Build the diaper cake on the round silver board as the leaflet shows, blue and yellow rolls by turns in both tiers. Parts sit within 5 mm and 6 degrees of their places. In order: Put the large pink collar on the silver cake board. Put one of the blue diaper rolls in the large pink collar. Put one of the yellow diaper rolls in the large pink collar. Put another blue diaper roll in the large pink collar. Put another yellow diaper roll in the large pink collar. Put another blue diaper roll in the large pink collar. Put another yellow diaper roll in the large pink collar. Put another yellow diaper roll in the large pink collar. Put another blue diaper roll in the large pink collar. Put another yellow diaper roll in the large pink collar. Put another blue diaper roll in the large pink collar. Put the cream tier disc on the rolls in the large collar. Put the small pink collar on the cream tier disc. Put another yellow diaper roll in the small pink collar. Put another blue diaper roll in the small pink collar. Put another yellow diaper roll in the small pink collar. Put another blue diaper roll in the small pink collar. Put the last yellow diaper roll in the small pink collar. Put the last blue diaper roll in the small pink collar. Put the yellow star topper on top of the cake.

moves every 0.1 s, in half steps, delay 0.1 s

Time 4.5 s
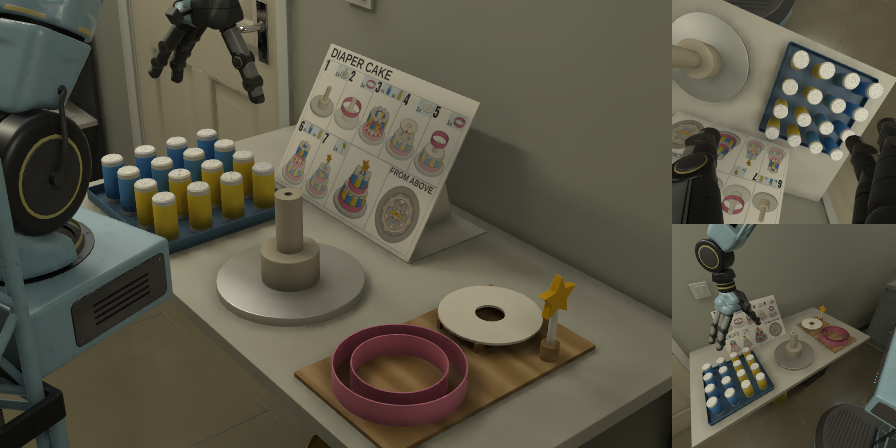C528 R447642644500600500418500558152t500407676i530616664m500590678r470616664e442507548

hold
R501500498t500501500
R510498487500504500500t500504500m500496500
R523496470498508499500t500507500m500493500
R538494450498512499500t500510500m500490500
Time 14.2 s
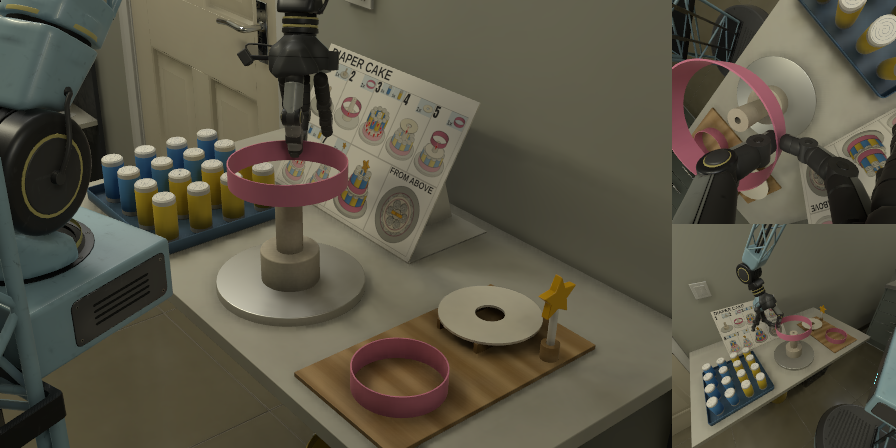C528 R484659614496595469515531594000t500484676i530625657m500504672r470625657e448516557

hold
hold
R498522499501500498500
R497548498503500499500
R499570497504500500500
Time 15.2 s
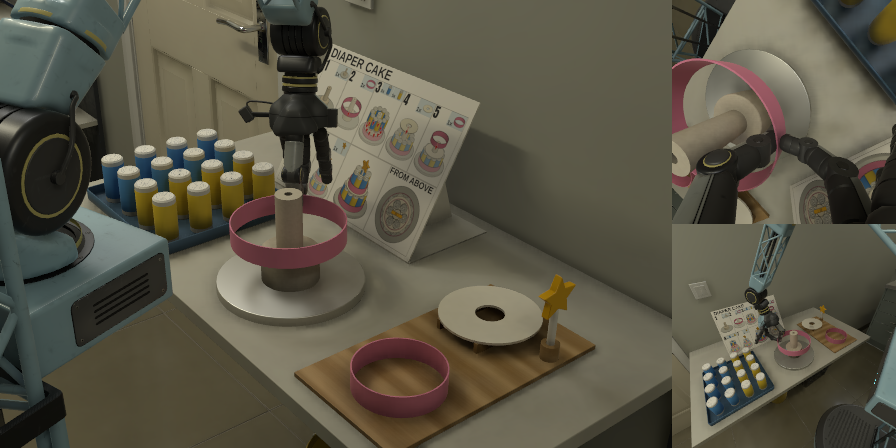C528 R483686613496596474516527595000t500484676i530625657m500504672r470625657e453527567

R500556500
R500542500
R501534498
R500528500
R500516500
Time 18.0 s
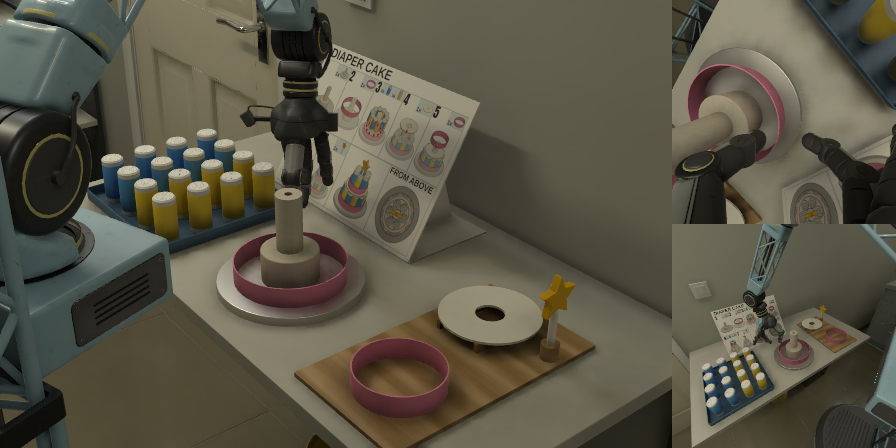C528 R483685619497597475516525596048t500464676i530625657m500535678r470625657e454530569

R454456575511500497500t500490500m500509500
R447460582512500500500
R445466586512498500500
R445474589513498498500
R443480589513500498500
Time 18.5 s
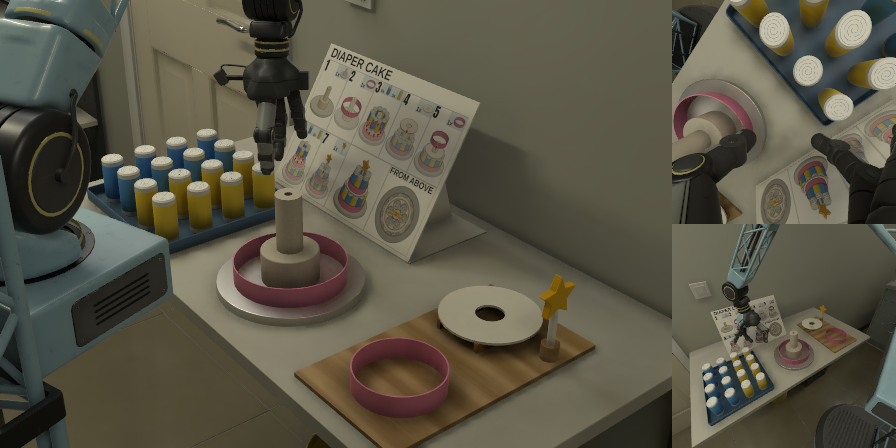C528 R470674641498599485515515598069t500453676i530625657m500545678r470625657e446527570

R443486589513500498500
R444496590513500498500
R443502592513500498500
R443510589513500498500
R445516586515500498500
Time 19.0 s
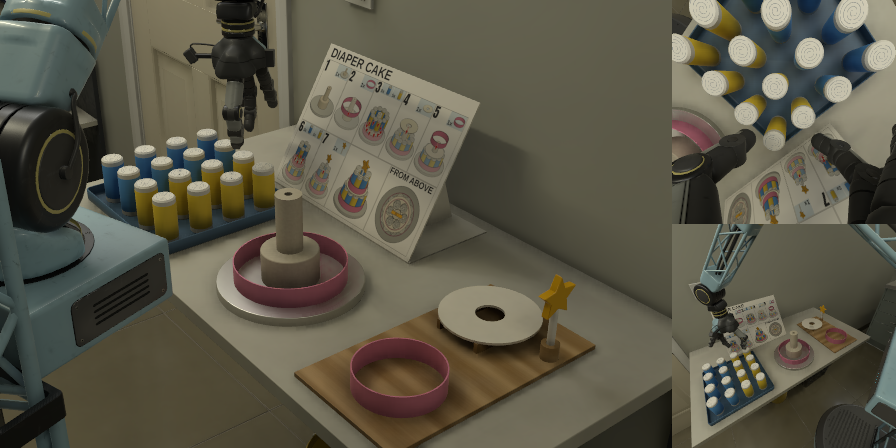C528 R453673668500600497516503599069t500452676i530625657m500545678r470625657e436534580

R454520575513500498500
R462520561510498499500
R472518546510498499500
R480512532
R491506515
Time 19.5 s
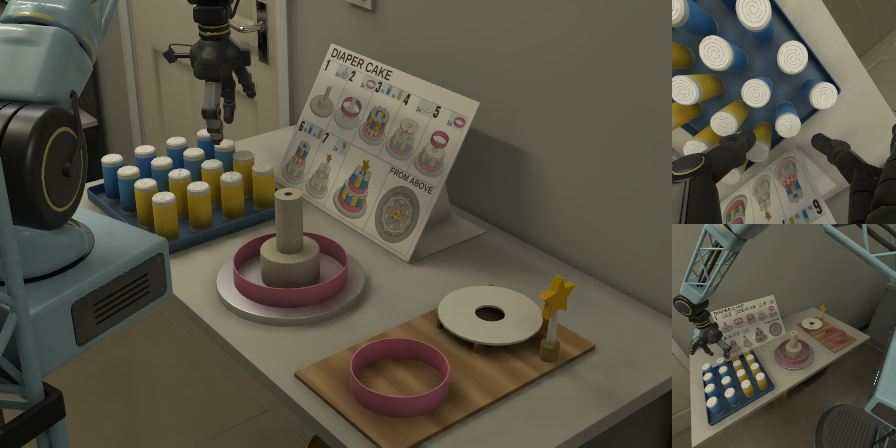C528 R444678684501600505515495599070t500452676i530625657m500545678r470625657e431542587

hold
R501500498
hold
R500502500t500502500m500498500
R503518499t500505500m500495500
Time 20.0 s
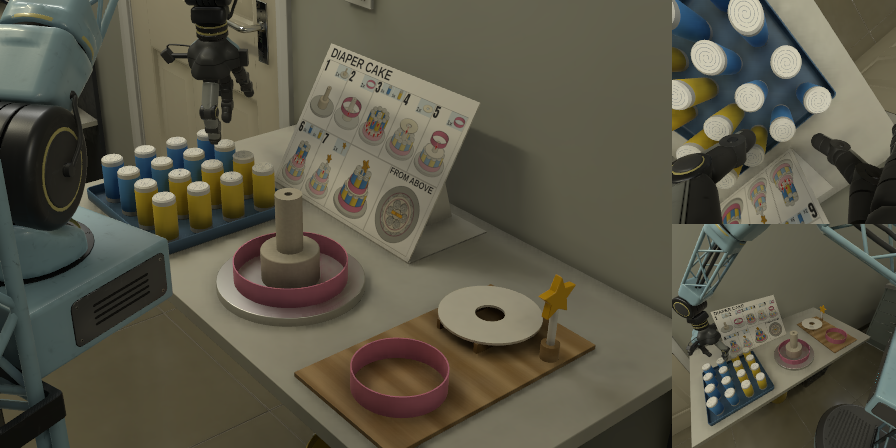C528 R444678685501600505515495599069t500452676i530625657m500545678r470625657e430542587

R504534498t500509500m500491500
R504540498t500511500m500489500
R503536499t500512500m500488500
R500528500t500504500m500498500
R500520500t500508498i500497503m500488497r500497503
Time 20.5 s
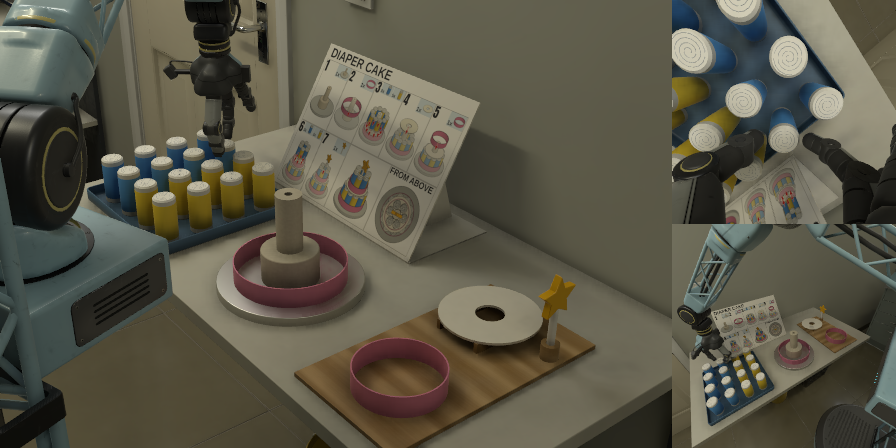C528 R444687684501600505515495599044t500465676i530625657m500532678r470625657e431548590

R500508500t500502500i500500501m500498500r500500501
Rt500505500m500496500
Rt500507499i500499500m500490498r500499500
R500496500t500516495i500496503m500475491r500496503
R500478500t500520493i500493506m500468487r500493506
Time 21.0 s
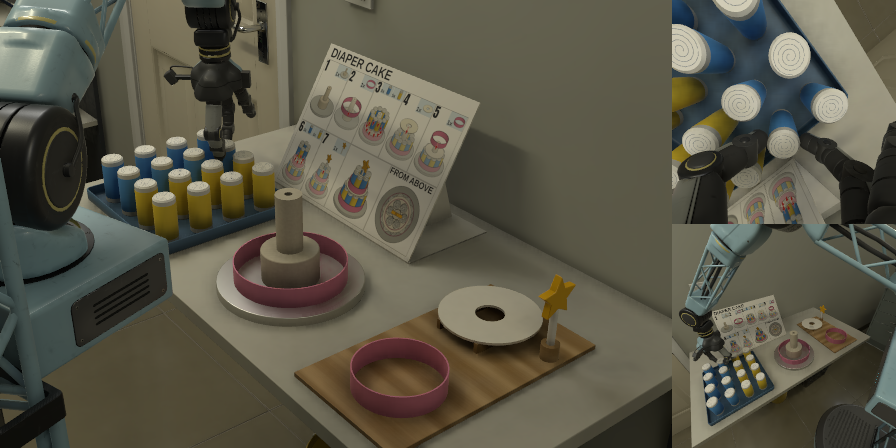C528 R444688685501600505515495599035t500469676i530619662m500527678r470619662e431548590

R500454500t500517494i500493505m500475490r500493505
R500430500502502501500t500516495i500494504m500477492r500494504
R499416497t500514496i500495504m500481494r500495504
R505410489500500500500t500512497i500492505m500483495r500492505
R512414477t500511497m500484495
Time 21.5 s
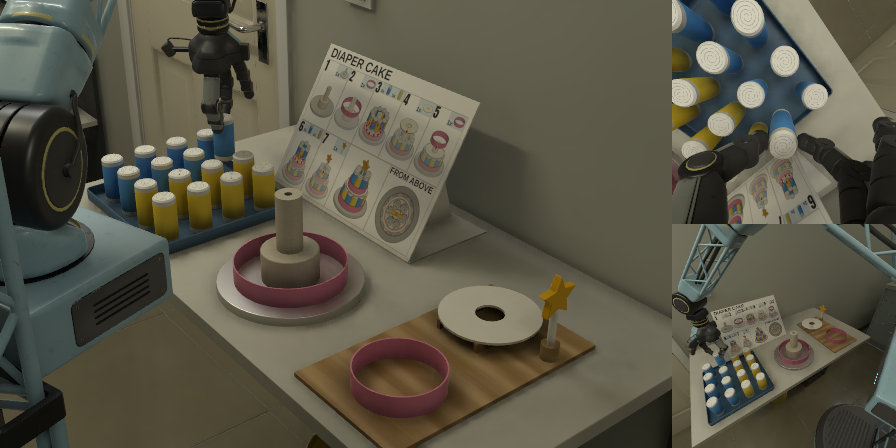C528 R444670684501600506516494599031t500471675i530609669m500525677r470609669e431537583

R527436449500506500500t500509498m500485496
R539464421499514502500t500508498i500495502m500487496r500495502
R544486405499520502500i500495502m500488496r500495502
R546500402498520499500t500507498i500495503m500489497r500495503
R547504400498520499500i500494503m500490497r500494503
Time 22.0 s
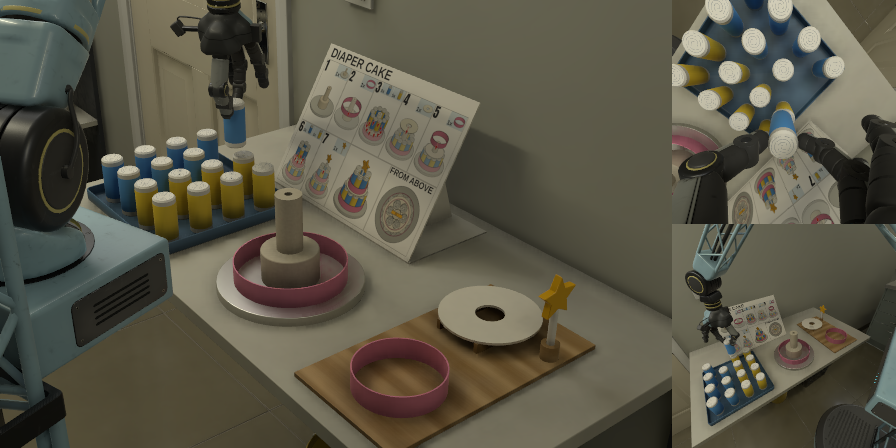C528 R453661666501600507526493596033t500470675i530600674m500526677r470600674e433524572

R547504400497520501500
R548502400499520502500t500506498i500498501m500490497r500498501
R548504400500520500500i500498500r500498500
R547504400498520499500t500506499
R545504401497520501500t500507499m500489497
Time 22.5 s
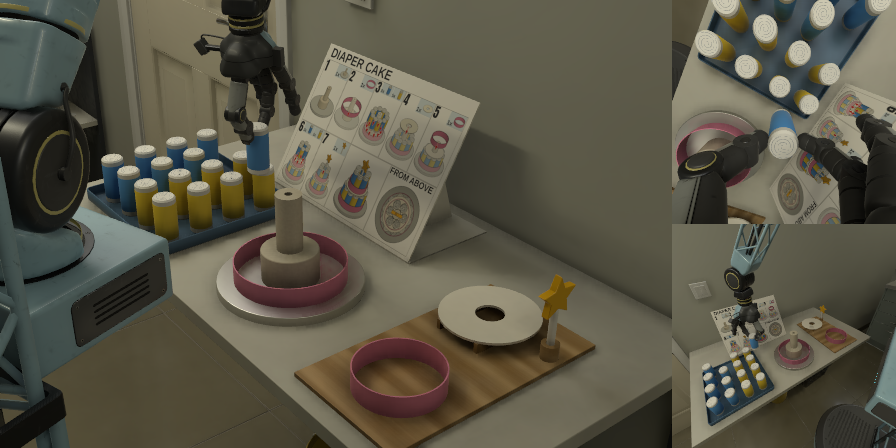C528 R465662638503600507544493590033t500469675i530595676m500526677r470595676e436512558

R545504403497520501500t500508498
R545502403498520499500
R540502416498518499500t500507498
R531502430499514502500
R526502446499510502500m500490497
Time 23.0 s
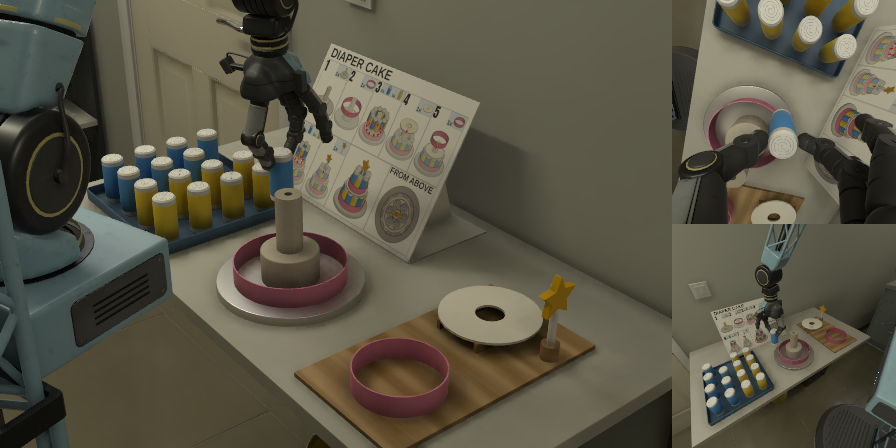C528 R477663613504600505559493580033t500469676i530594676m500526678r470594676e438505546

R519502462498508499500t500506498m500491497
R507500481
R500500496
hold
Rt500508498m500488497
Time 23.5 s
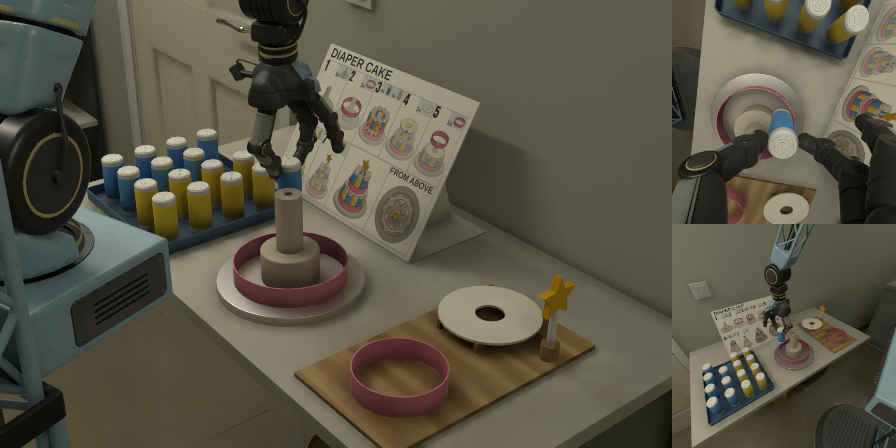C528 R480663606504600505563494577034t500469675i530594676m500526677r470594676e440503542

Rm500487496
R496504502497500501500t500509498
R495510504
R498526503497500501500t500508498
R500542500
